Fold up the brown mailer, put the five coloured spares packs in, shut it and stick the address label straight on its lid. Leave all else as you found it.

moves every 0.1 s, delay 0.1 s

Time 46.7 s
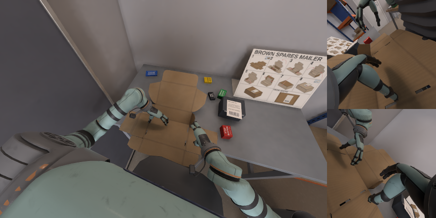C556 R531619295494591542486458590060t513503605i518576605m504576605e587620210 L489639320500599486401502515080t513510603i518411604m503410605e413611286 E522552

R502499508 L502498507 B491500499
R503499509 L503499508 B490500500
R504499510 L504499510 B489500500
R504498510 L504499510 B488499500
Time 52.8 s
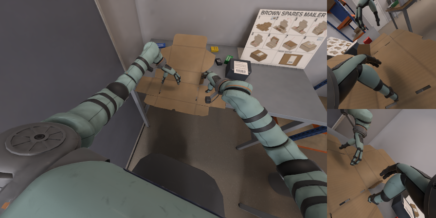C559 R548603347493591542485457589060t513503605i518576605m504576605e596597251 L505622371500599487401502514080t513510603i518411604m503410605e448584319 E522552

Re504515512 Le496517508
R499499498e503513511 Le497515508
Re502511509 Le498512507
R500499499e502509508 L500499498e499509506
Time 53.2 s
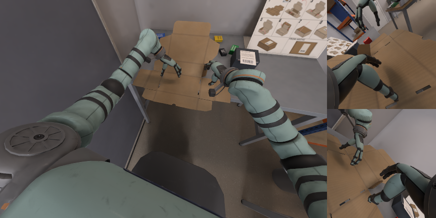C561 R546593342493591542484458589060t513503605i518576605m504576605e596594251 L503612366500599487401502513080t513510603i518411604m503410605e443583317 E522552

Re501506506 Le500506504
L500499499
hold
hold
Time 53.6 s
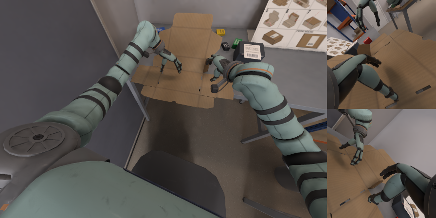C562 R545588340493591542484457589060t513503605i518576605m504576605e596593252 L502608364500599487401502513080t513510603i518411604m503410605e440582317 E522552

hold
hold
E499499
E495486
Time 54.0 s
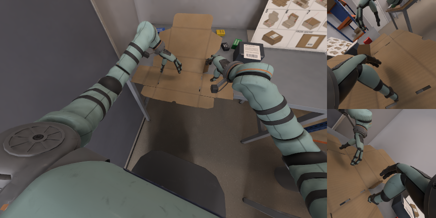C562 R545589340493591542484457589060t513503605i518576605m504576605e596593252 L502608364500599486401502513080t513510603i518411604m503410605e441582317 E522552

E485460
E476434
E471423
E476435
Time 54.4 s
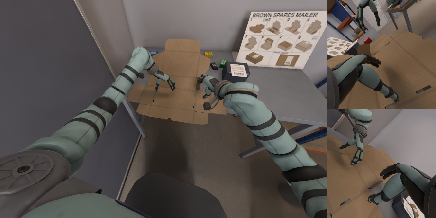C552 R537592340490591541478458588060t513503605i518576605m504576605e594596255 L493611361501599486400502507080t513510603i518411604m503410605e435585310 E518541

hold
hold
hold
hold
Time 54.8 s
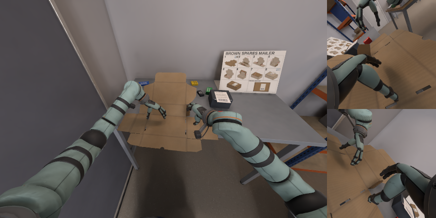C542 R530596340488591541473458586060t513503605i518576605m504576605e592600259 L484615359502599487400502500080t513510603i518411604m503410605e429589303 E514531

hold
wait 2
Le506503500
Le514509499
Le520511497
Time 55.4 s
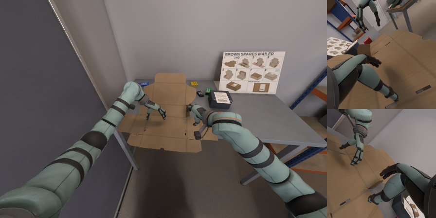C542 R529596340488591541473458586060t513503605i518576605m504576605e592600259 L484615358502599487400502500080t513510603i518411604m503410605e430589303 E514531

Le523510497
Le525508497
Le520505498
hold
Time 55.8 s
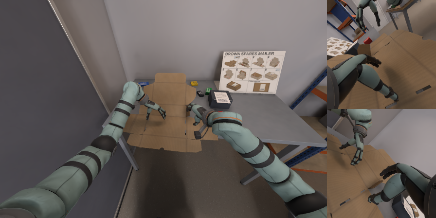C542 R529595340488591541473458586060t513503605i518576605m504576605e592600259 L484615358502599486400502500080t513510603i518411604m503410605e439594301 E514531

hold
R488506480509495504500 L500504498
R476513460517491508500 L500509498
R473515452520490510500 L500510497
